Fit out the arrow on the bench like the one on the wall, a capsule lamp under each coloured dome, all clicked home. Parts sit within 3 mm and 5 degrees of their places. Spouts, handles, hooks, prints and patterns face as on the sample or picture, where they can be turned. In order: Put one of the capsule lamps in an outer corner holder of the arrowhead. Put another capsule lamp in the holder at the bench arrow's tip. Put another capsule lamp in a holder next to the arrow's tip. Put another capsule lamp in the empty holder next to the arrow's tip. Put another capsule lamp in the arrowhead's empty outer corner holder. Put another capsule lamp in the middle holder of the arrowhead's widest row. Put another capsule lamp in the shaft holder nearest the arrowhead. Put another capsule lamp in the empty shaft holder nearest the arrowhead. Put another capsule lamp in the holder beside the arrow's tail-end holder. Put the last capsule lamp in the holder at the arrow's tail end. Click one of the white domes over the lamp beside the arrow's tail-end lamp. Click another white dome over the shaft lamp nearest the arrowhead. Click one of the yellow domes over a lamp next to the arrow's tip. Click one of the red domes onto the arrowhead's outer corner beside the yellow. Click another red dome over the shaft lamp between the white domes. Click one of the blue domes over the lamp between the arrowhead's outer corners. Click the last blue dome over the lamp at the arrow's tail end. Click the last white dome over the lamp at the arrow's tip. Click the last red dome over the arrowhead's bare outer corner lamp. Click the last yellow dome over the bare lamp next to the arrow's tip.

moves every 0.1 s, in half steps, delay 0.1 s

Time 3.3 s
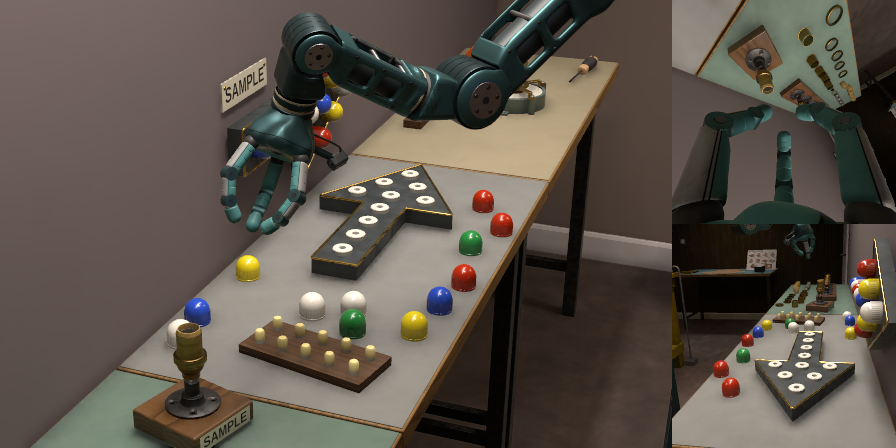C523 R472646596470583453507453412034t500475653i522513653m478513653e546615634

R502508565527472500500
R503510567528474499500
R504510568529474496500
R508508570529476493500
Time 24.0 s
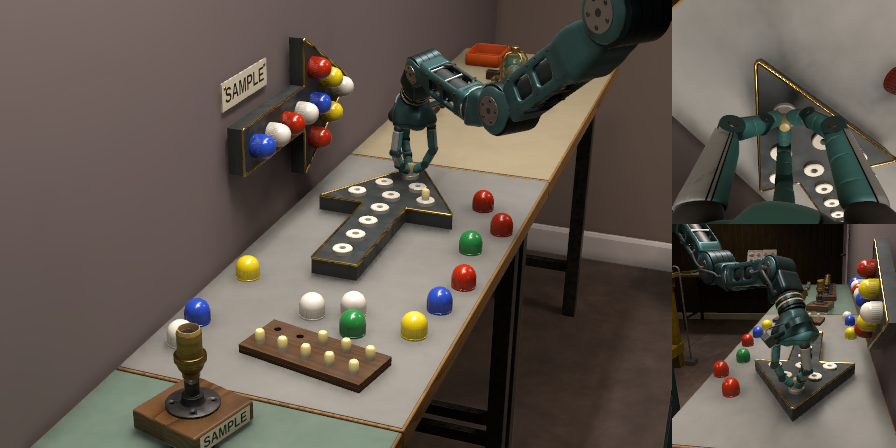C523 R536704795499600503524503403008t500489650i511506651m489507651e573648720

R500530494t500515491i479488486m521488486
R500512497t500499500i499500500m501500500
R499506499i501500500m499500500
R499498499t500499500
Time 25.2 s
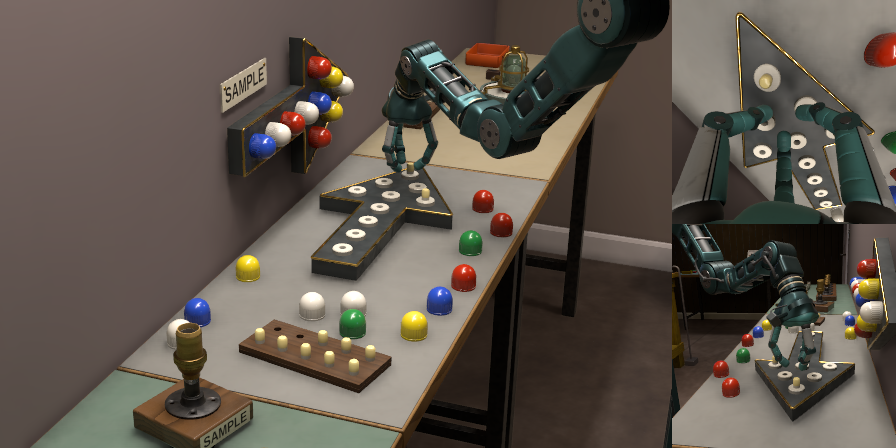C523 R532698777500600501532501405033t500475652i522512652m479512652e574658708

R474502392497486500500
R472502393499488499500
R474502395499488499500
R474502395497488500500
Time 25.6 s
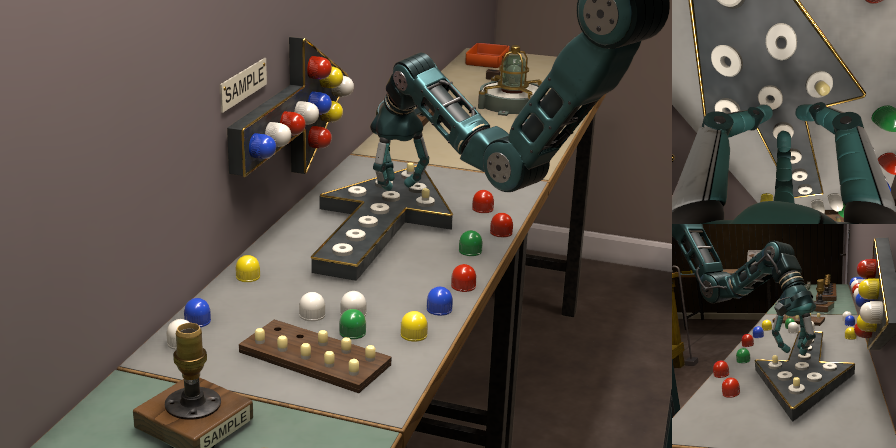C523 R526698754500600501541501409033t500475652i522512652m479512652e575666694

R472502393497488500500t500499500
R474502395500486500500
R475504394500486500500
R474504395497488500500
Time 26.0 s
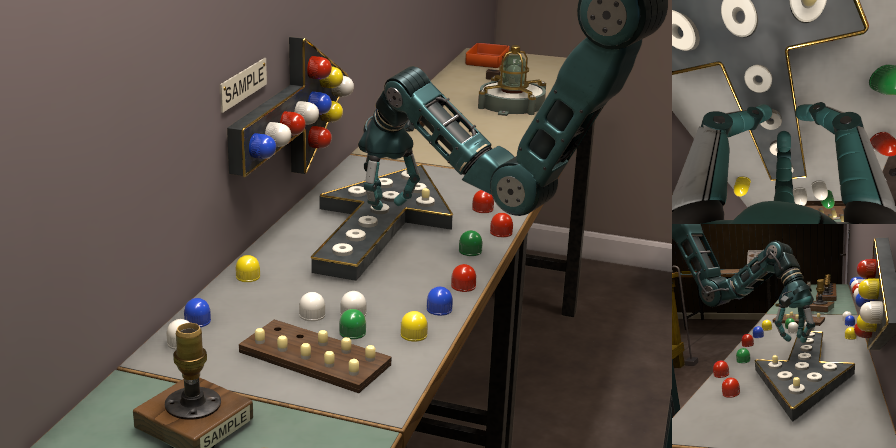C523 R520698731500600501550501413034t500474652i522512652m479512652e578671682

R472502393497488500500
R472502393500488500500
R474504395500488500500
R474504395497486500500
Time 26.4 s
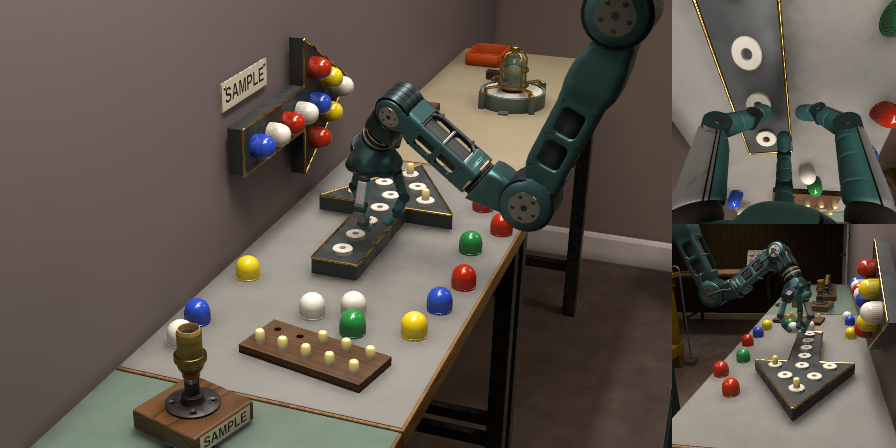C523 R514699708500600501557501418034t500474652i522512652m479512652e579673673

R474502395497486500500
R474502395500488500500
R475504394500488500500
R474504395497486500500
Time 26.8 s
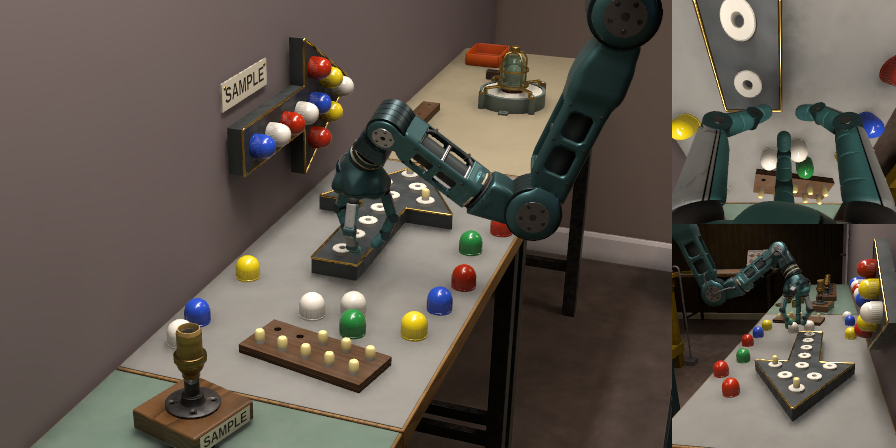C523 R508699685500600501565501424034t500474652i522512652m479512652e578673666

R472504393497486500500
R472504393499488499500
R474504395500488500500
R474506395499488501500
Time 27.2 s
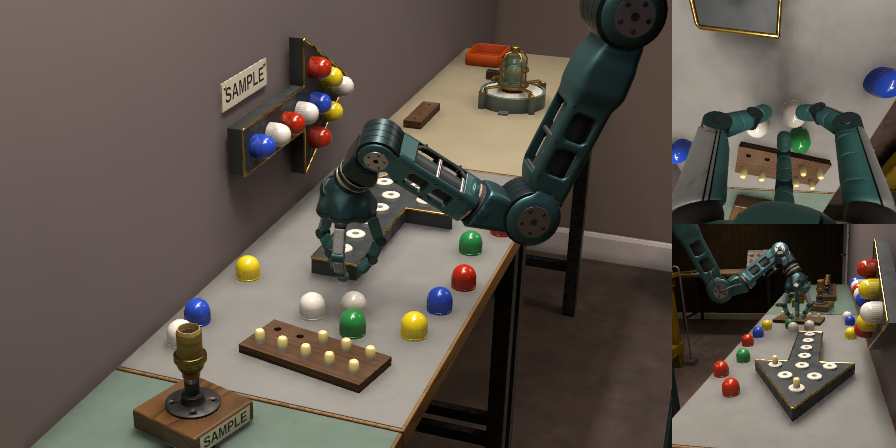C523 R502700662500600501572500431034t500474652i522512652m479512652e573671659

R474506395499488501500
R474506395499486501500
R477508405499488499500
R481508421499490499500
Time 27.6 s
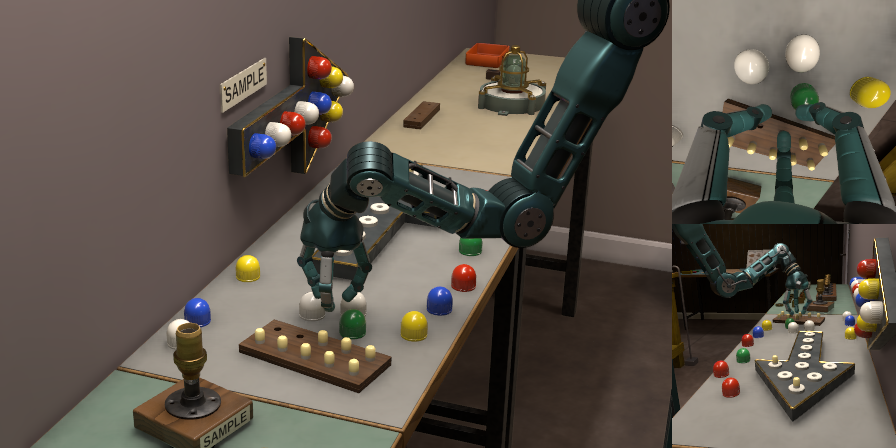C523 R497702642500600501578501437034t500474652i522512652m479512652e569669652

R485508441499492501500
R488510460
R496508480499498501500
R498504494
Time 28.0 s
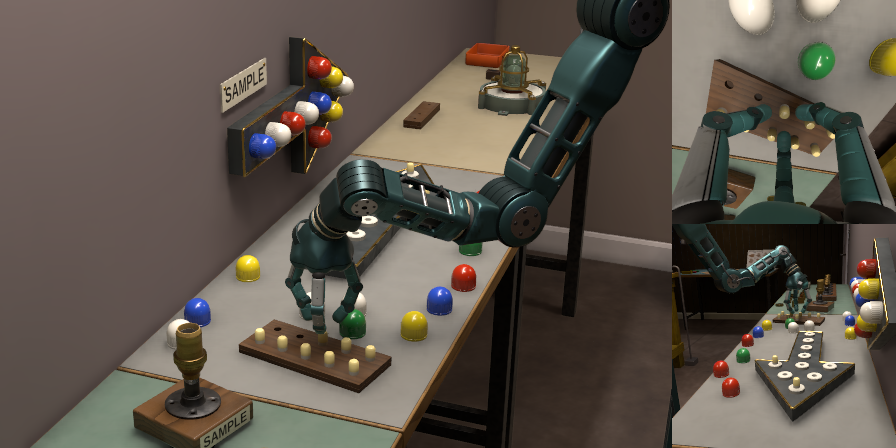C523 R494704630500600500581500441034t500474652i522512652m479512652e566666646

R500502500
hold
hold
R499516501t500504500i497498500m503498500
R499530501
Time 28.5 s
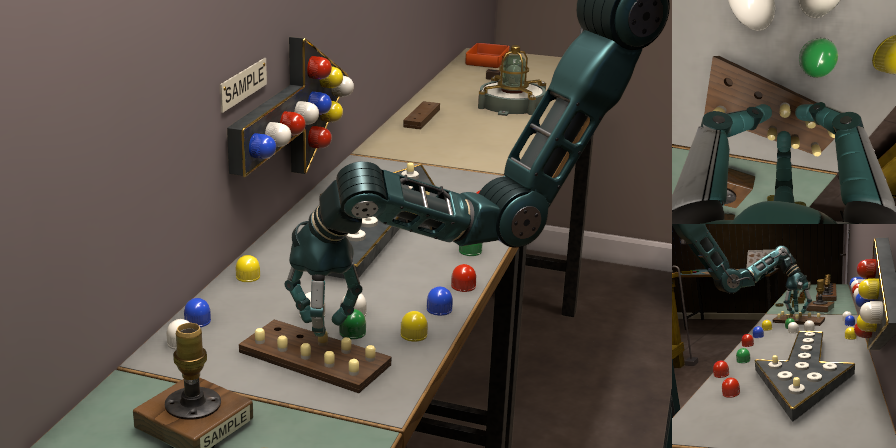C523 R494704630499600500581500441034t500474652i522512652m479512652e566666646

R501530501t500504500
R500520500t500504500i497498500m503498500
R500510500t500504500i497498500m503498500
Rt500504500m503498500
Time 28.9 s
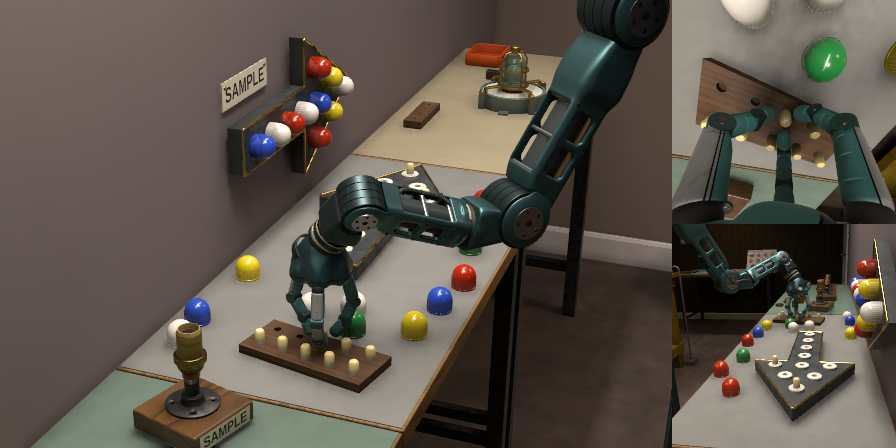C523 R494710630500600500581500441026t500479652i519511652m482511652e567667646

Rt500504500i497498500m503498500
Rt500504500i497498500m503498500
Rt500504500i497498500m503498500
R500498500t500504500i497498500m504498500
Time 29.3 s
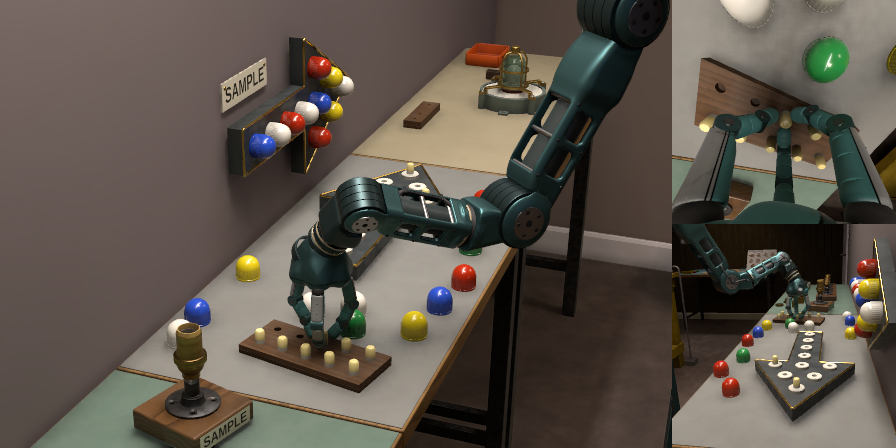C523 R494710630500600500581500441017t500484652i515509652m485509652e567667646

R500488500t500504500i496498500m504498500
R501478504t500500499i499500500m501500500
R504476520500502500500t500511494i485491491m515491491
R507480542501504499500t500523485i471483477m529483477
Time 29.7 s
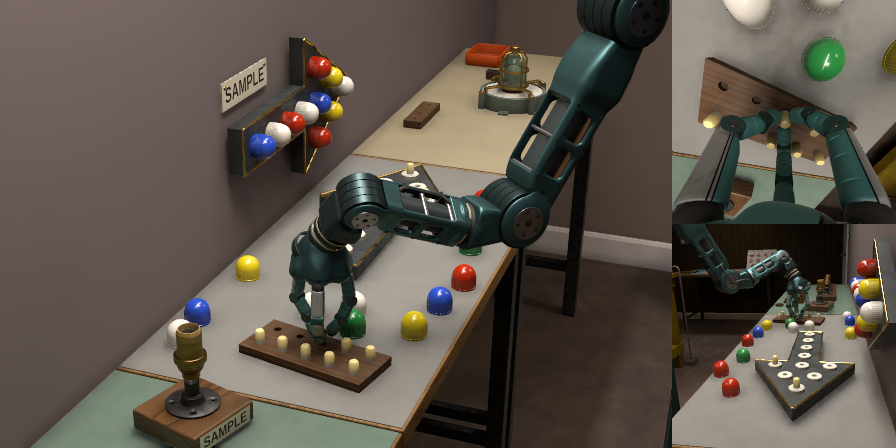C523 R494708630499600500581500441013t500487653i513508653m487508653e567666646

R511484567501508499500t500530479i464479466m537479466
R515484586500510500500
R517484597500510500500i465480468
R519484603500512500500t500527481
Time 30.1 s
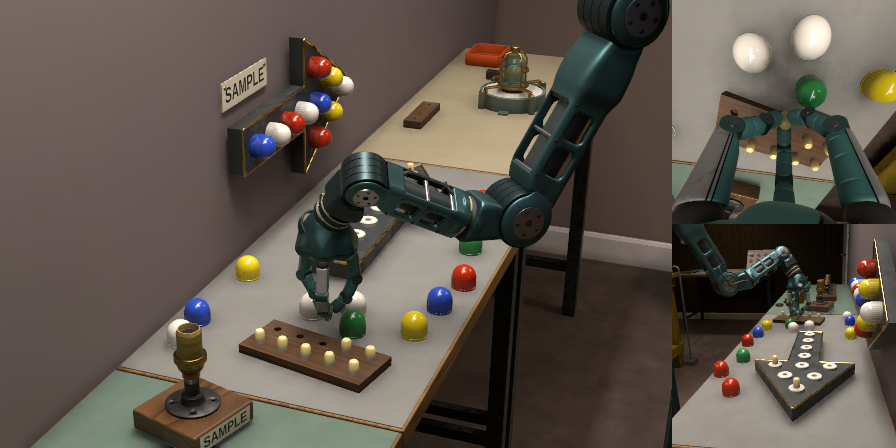C523 R496704643500600500578500437008t500489650i511507651m489507651e569669652

R519488606500512500500
R519488606501512499500
R518488605501512499500
R518490605500512500500
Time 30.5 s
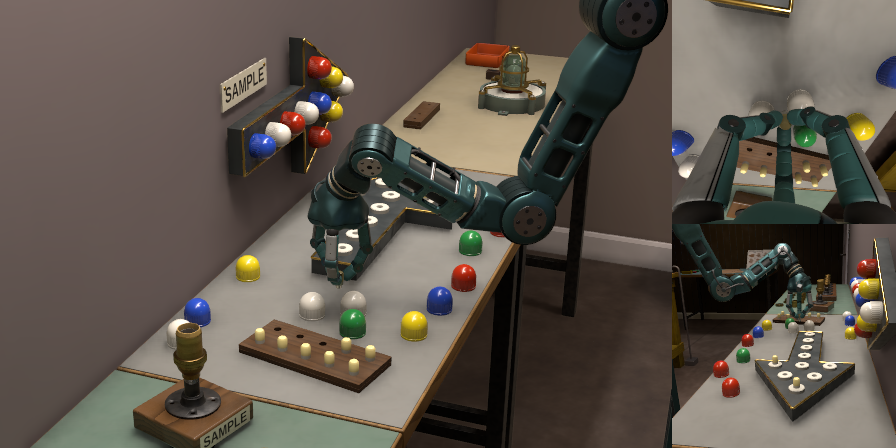C523 R501700669500600500571500430008t500489650i511507651m489507651e573671662

R519490606500512500500
R519490606501512499500
R518490607503512500500
R518490605501512501500
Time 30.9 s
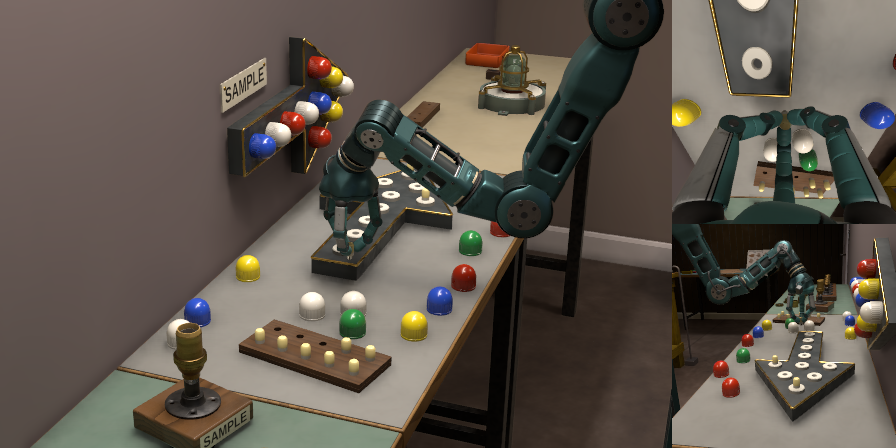C523 R505699689500600500565499424008t500489650i511507651m489507651e574672668

R518492605500512500500
R518492605501512499500
R519492606501512499500
R519494606501512501500
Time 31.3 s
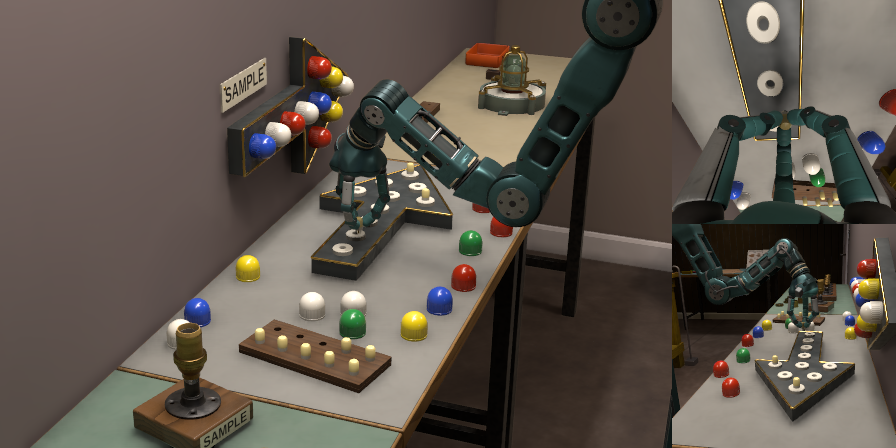C523 R509697712500600500558500419008t500489650i511507651m489507651e573670676

R519494606501512501500
R519494606501512499500
R516494606501512499500
R518496605501512501500
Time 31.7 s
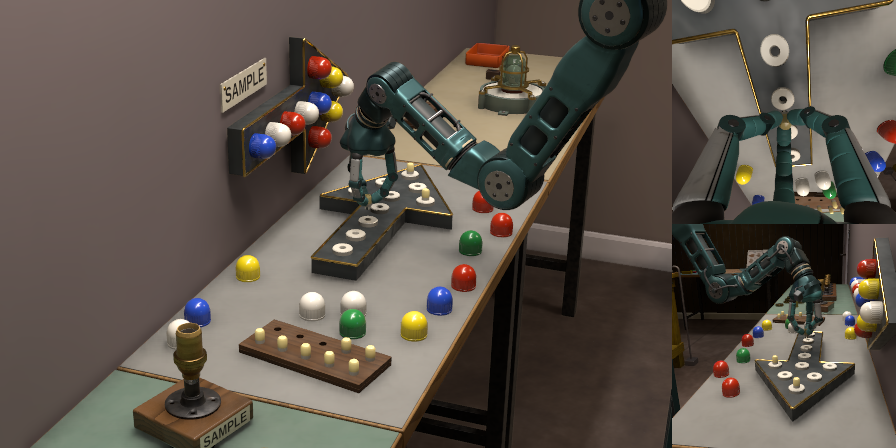C523 R514695738501600500549499413008t500489650i511507651m489507651e570666690

R519498606501512501500
R519498606501512501500
R519500606501512499500
R516502603501512499500
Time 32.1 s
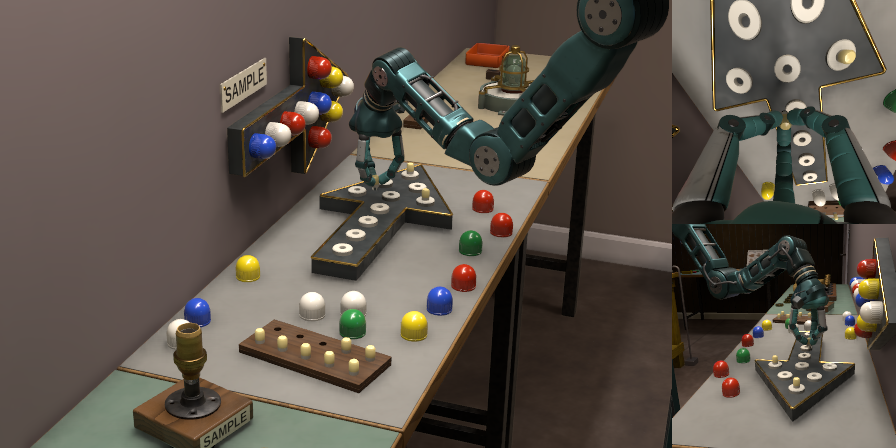C523 R517695758500600499542500409008t500489650i511507651m489507651e569661699

R516504593501512501500
R514508579501510501500
R509514556503506500500
R505516536503504500500
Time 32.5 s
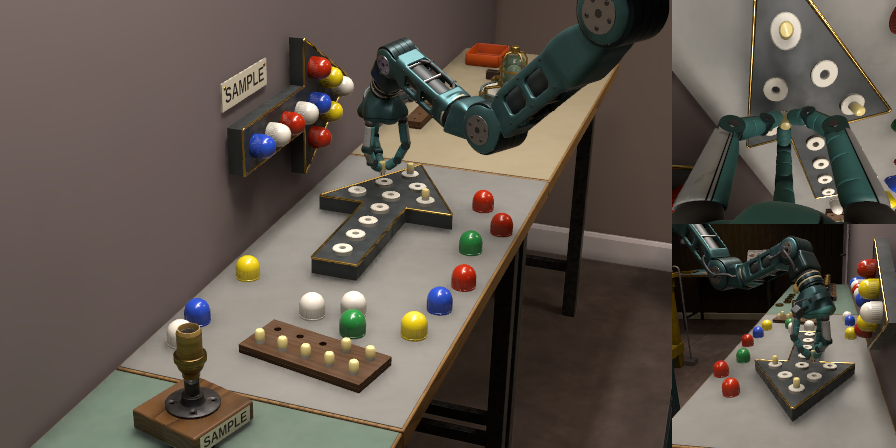C523 R521696780500600499534499406008t500489650i511507651m489507651e567651713

R503512516
R501506504
Rt500526482i465481468m536480466
hold
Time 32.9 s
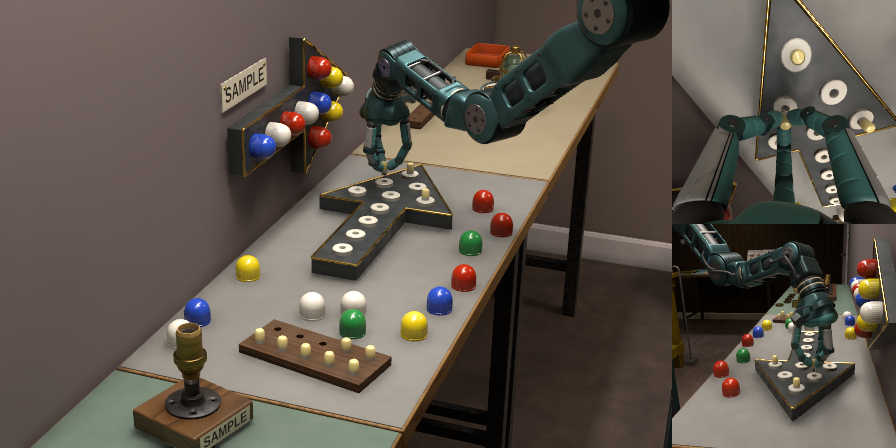C523 R522699784500600500533500406008t500489650i511507651m489507651e567650714

hold
R501508499
R501514499
R501518499
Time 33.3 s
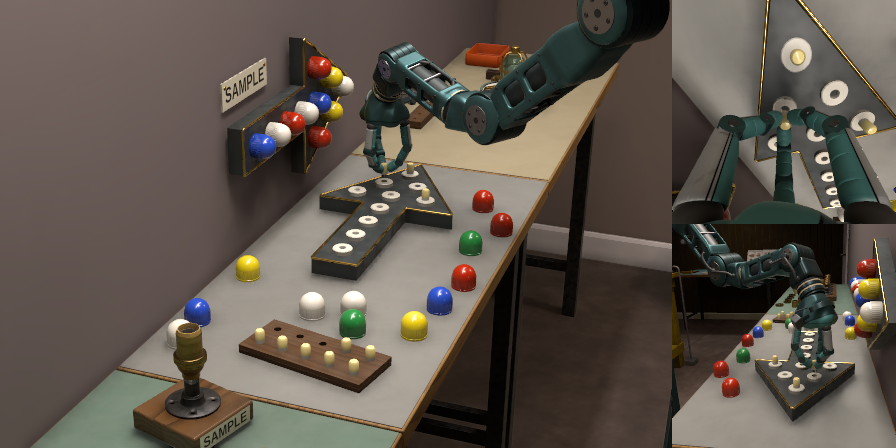C523 R522700783500600500533500406008t500489650i511507651m489506651e567650714

R500518500
R499520499
R500520497
R502524496
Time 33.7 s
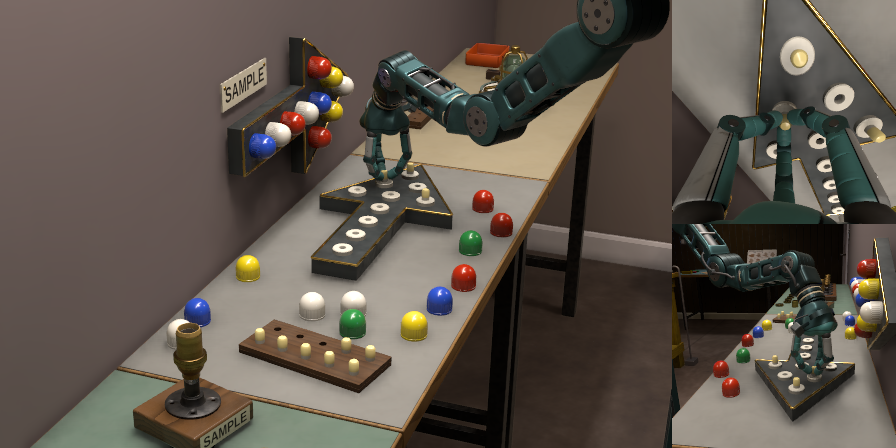C523 R522703783500600501533501406008t500489650i512507651m489506651e567651714

R503534495
R505542493t500526483i465481469m536480467
R506550492t500527481m535480469
R506550492
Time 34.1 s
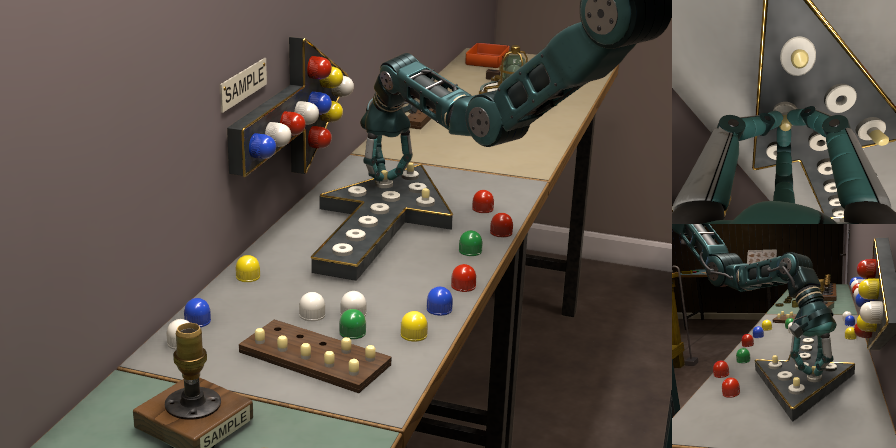C523 R522704784499600503533503406008t500490650i511507650m489506650e568651713

R505548490
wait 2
R503530495t500515492i480489488m520489488
R502512496t500500501i499500500m501500500
R500506497t500499500i501500500m499500500
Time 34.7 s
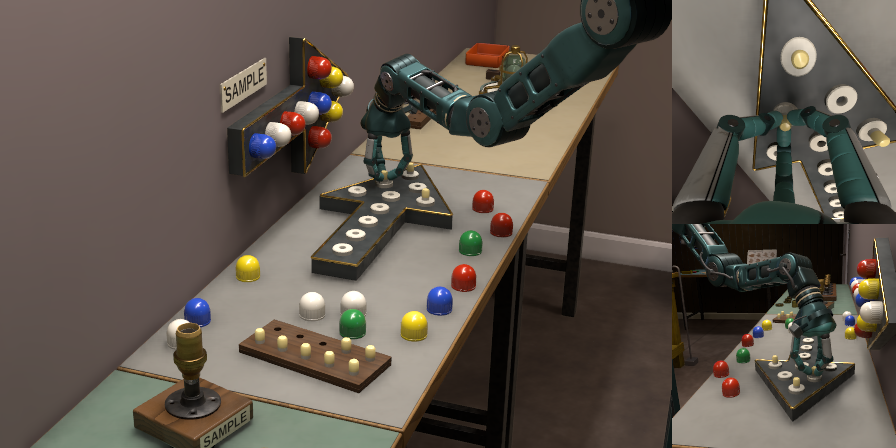C523 R522704783499600502533502406009t500489650i512507650m489507650e568651714

R500500497i501500500
R500488497t500498499i501500500m499500500
R499476496t500498499i501501499m499501499
R498468486500498500500t500491500i507504500m493504500
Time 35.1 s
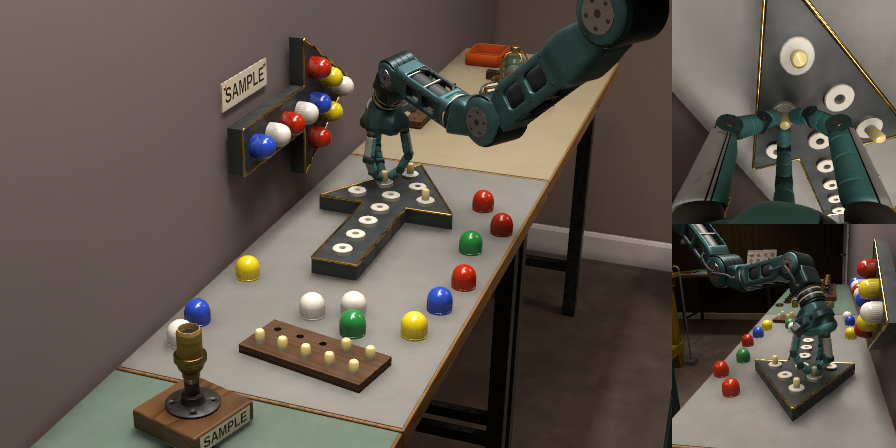C523 R522702783500600500533500406014t500485651i514508651m487508651e567651714

R498472467500494500500t500490501i508504501m492505501
R494484439500492500500t500491502i506504502m493504502
R488496411500490500500
R488502396500490500500m498501501
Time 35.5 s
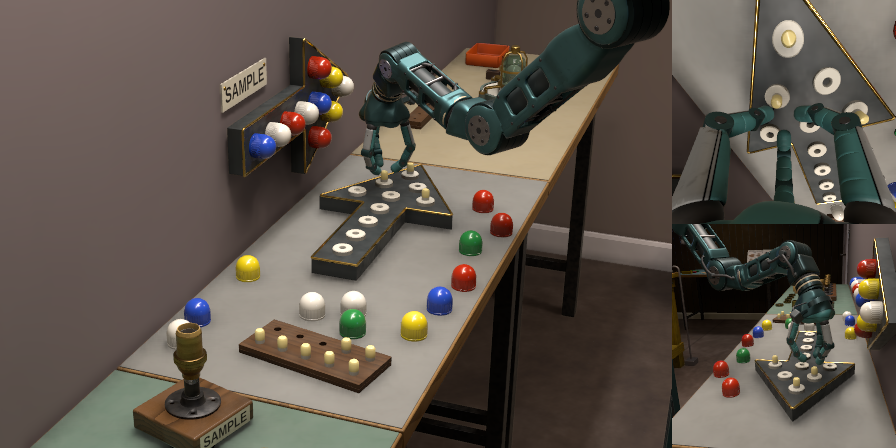C523 R521697776500600501536501407030t500477651i520512651m480511651e568655709

R488502390499488499500i501501501
R487502389499488499500
R487502389497488500500
R488504390497488500500
